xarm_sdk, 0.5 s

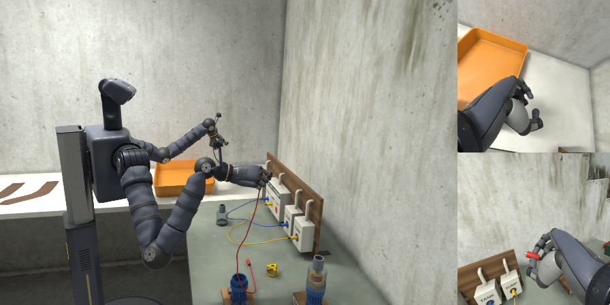R 455 -501 368, 82 12 -57, 38 -85 36, 2, tips 18 34 106, 18 57 108, 6 46 62, -10 44 55, -22 42 50. L 738 274 281, 73 -20 -66, 8 -92 37, 13, tips 18 -27 107, 17 -67 108, 6 -44 74, -10 -40 66, -21 -39 60. Base. Camera -169 -1295 748, 49 83 -27, 86 -51 2
right.set_servo_cartesian([454.6, -500.7, 368.2, 147.5, -47.9, 49.2])
right.set_gripper_position(19)
right.move_thumb(17.9, 34.1, 105.9)
right.move_index(18.4, 56.9, 107.9)
right.move_middle(6.3, 45.6, 62.3)
right.move_ring(-10.3, 43.6, 55.2)
right.move_little(-22.3, 42.1, 50.2)
left.set_servo_cartesian([738.5, 273.6, 280.5, 150.3, -40.9, 25.6])
left.set_gripper_position(117)
left.move_thumb(17.6, -27.1, 106.7)
left.move_index(17.4, -66.6, 107.7)
left.move_middle(6.5, -43.8, 74.1)
left.move_ring(-10.2, -40.1, 66.0)
left.move_little(-21.2, -38.7, 59.7)
base.move(0.0, 0.0, 0.0)

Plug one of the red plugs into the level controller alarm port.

right.set_servo_cartesian([466.8, -451.5, 439.3, 152.9, -48.5, 48.9])
right.set_gripper_position(0)
right.move_thumb(18.9, 44.1, 100.9)
right.move_index(20.0, 46.5, 101.7)
right.move_middle(6.4, 45.6, 61.6)
right.move_ring(-10.5, 43.4, 55.4)
right.move_little(-21.3, 42.1, 51.2)
left.set_gripper_position(119)
left.move_thumb(17.2, -26.6, 105.9)
left.move_index(16.9, -66.6, 107.7)
left.move_middle(6.5, -43.9, 74.3)
left.move_ring(-10.3, -40.0, 66.0)
left.move_little(-21.5, -38.8, 59.7)
base.move(0.1, 0.0, 0.0)
